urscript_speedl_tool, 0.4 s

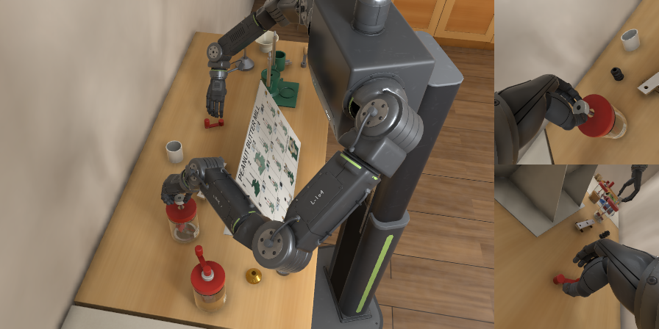R -90 1101 1242, 0 100 0, -11 0 -99, 42, tips 13 12 104, 18 67 105, 3 67 105, -10 68 102, -23 69 92. L -181 1000 768, -2 100 0, 90 2 -44, 22, tips 12 -22 104, 18 -57 105, 3 -56 105, -10 -51 102, -23 -52 92. Base. Camera 1972, 0 75 66, 100 0 0

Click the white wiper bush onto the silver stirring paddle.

speedl(in_tool([0.000, 0.000, 0.000, 0.00, 0.00, 0.00]), a=5) # right
rq_move(122) # right
set_thumb([0.000, 0.000, 0.000]) # right
set_index([0.000, 0.000, 0.000]) # right
set_middle([0.000, 0.000, 0.000]) # right
set_ring([0.000, 0.000, 0.000]) # right
set_little([0.000, 0.000, 0.000]) # right
speedl(in_tool([-0.002, 0.001, 0.056, 0.00, 0.00, 0.00]), a=5) # left
rq_move(233) # left
set_thumb([0.000, 0.000, 0.000]) # left
set_index([0.000, 0.000, 0.000]) # left
set_middle([0.000, 0.000, 0.000]) # left
set_ring([0.000, 0.000, 0.000]) # left
set_little([0.000, 0.000, 0.000]) # left
set_base([0.000, 0.000, 0.000])
